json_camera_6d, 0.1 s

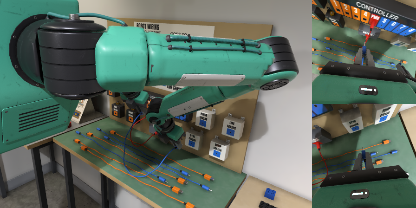R 85 161 895, 38 66 66, 69 28 -67, 11. L -60 29 982, 25 60 76, 86 22 -45, 11. Base. Camera 1385, 5 -94 -35
{"right": {"position": [0.085, 0.161, 0.895], "rotation": [0.623, -0.702, 0.345, 0.686, 0.278, -0.672], "gripper": 0.011}, "left": {"position": [-0.060, 0.029, 0.982], "rotation": [0.439, -0.772, 0.459, 0.863, 0.222, -0.453], "gripper": 0.011}, "base": [0.000, 0.000, 0.000]}

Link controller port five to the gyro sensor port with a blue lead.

{"right": {"position": [0.104, 0.178, 0.931], "rotation": [0.552, -0.730, 0.403, 0.769, 0.259, -0.584], "gripper": 0.000}, "left": {"position": [-0.013, 0.030, 0.996], "rotation": [0.523, -0.752, 0.402, 0.791, 0.252, -0.558], "gripper": 0.000}, "base": [0.000, 0.000, 0.000]}
